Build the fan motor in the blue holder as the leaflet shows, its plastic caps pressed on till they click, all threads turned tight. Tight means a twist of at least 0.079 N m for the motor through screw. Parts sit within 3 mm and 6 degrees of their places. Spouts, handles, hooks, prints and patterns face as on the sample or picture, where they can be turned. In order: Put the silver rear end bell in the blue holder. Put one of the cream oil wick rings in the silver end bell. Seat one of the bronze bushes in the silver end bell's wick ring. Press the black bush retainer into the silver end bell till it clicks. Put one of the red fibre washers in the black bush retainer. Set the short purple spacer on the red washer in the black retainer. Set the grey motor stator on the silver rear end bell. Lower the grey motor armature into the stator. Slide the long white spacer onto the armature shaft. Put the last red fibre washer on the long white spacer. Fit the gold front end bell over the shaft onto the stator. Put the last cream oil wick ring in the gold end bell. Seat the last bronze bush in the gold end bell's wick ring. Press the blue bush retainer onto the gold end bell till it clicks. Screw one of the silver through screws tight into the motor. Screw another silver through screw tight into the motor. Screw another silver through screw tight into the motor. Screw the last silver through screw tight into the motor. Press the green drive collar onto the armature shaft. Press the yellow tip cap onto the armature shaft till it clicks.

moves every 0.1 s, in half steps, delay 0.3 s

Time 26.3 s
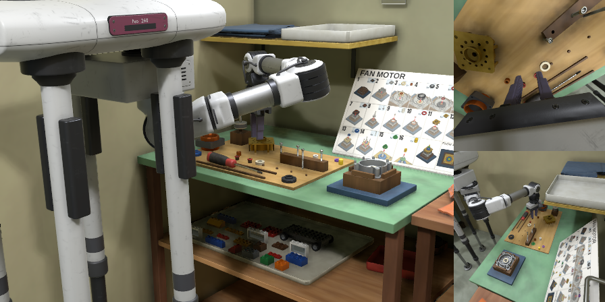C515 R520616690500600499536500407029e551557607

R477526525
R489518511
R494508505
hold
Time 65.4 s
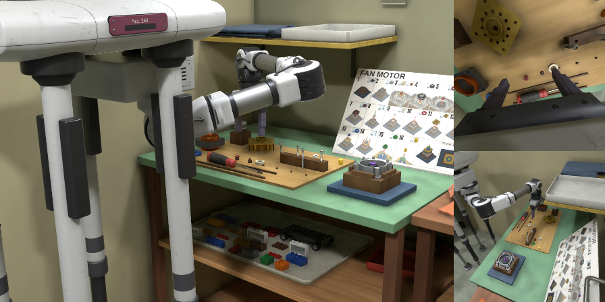C515 R514612696500600499571499430088e548557616

R421504578503488500500
R431504568502490499500
R444506556502492499500
R462510539500494500500
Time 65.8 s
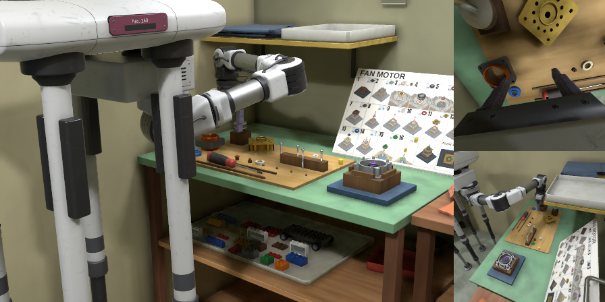C515 R497612713500600499576500435088e538558635

R476516524
R489512511
hold
hold
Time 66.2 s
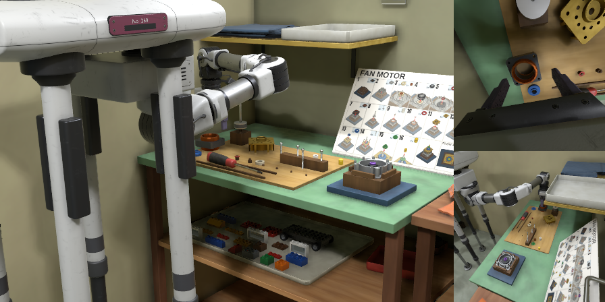C515 R486614723500600499580499440088e531559645

R499518498
R498538497
R498550497500498500500
R499546498
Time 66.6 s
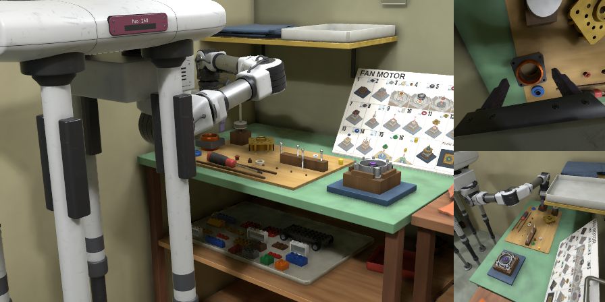C515 R485615724500600499580500440088e530560645

R500536500
R502524499
R500512500
hold
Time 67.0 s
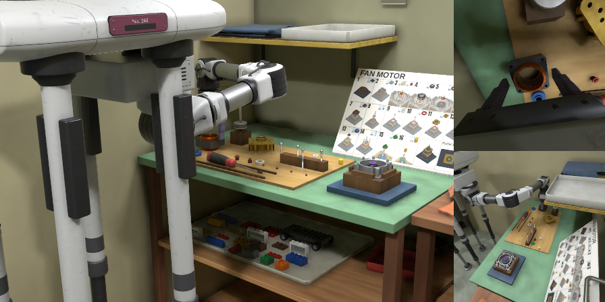C515 R485623724500600500580500440088e531564646

hold
R500500500500500500460
R500500500500500500460
R500500500500500500460
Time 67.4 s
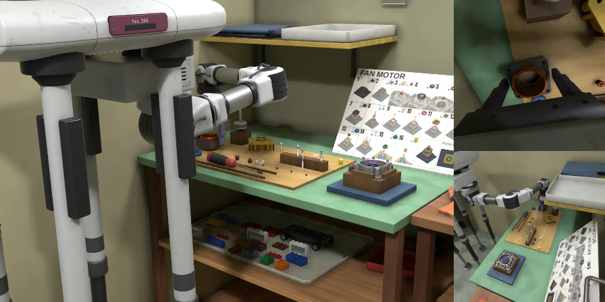C515 R485626724500600500580500440088e531565646

R500500500500500500460
R500500500500500500490
R500500500500500500490
R500498500500500500490
R500482500
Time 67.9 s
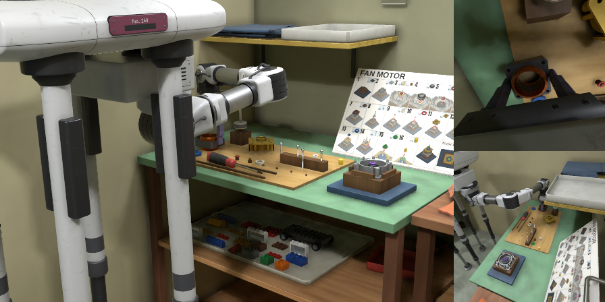C515 R485626724500600500580500440075e531565646

R503464498500502500500
R515440486500506500500
R530428470500512500500
R554438446500524500500
R572460429500532500500
R583474418500536500500
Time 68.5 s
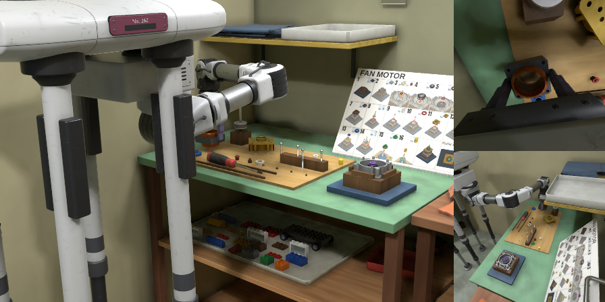C515 R487619722500600499579500438075e533560642

R584478415500538500500
R584478415500538500500
R584478415500538500500
R583478418500538500500
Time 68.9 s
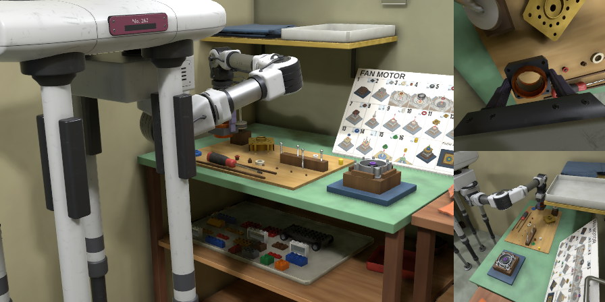C515 R499612710500600500566500425075e541557630

R582480417499538498500
R582482417499536498500
R584484415500536500500
R585488417500538500500
